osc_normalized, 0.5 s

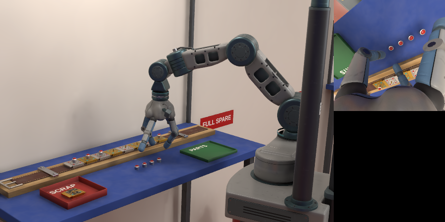R 509 -73 66, 0 0 -100, 100 -1 0, 35, tips 0 -27 157, 124 0 138, 0 27 157, -124 0 139. Base. Camera -378 1567 703, 45 -85 -27, -88 -47 2

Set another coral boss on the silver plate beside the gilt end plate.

[-0.052, 0.097, -0.145, -0.001, -0.006, -0.036, 0.56, 0.000, 0.000, 0.000, 0.000, 0.000, 0.000, 0.000, 0.000, 0.000, 0.000, 0.000, 0.000, 0.000, 0.000, 0.000]
